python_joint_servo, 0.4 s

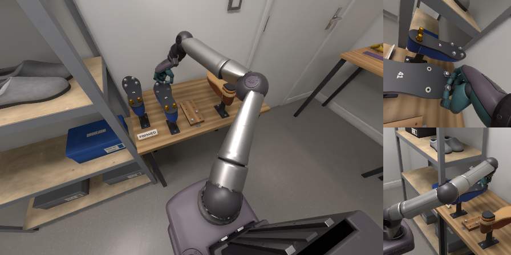R joints 44 59 79 61 -32 69 -48, 660 -9 167, 0 -1 -100, 50 87 0, 6, tips 18 32 106, 18 63 108, 7 43 74, -10 40 65, -22 39 59. Torso joints 509. Base. Camera 11 122 627, 56 -25 -79, -40 -91 0
arm.servo_j([0.763, 1.037, 1.372, 1.064, -0.554, 1.211, -0.840])
arm.gripper.move(0.006)
arm.move_thumb(0.018, 0.032, 0.106)
arm.move_index(0.018, 0.063, 0.108)
arm.move_middle(0.007, 0.043, 0.074)
arm.move_ring(-0.010, 0.040, 0.065)
arm.move_little(-0.022, 0.039, 0.059)
torso.move(0.509)
base.move(0.000, 0.000, 0.000)

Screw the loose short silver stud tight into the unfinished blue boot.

arm.servo_j([0.755, 1.051, 1.380, 1.046, -0.551, 1.237, -0.876])
arm.gripper.move(0.003)
arm.move_thumb(0.017, 0.034, 0.104)
arm.move_index(0.019, 0.056, 0.105)
arm.move_middle(0.007, 0.043, 0.072)
arm.move_ring(-0.010, 0.040, 0.064)
arm.move_little(-0.021, 0.039, 0.058)
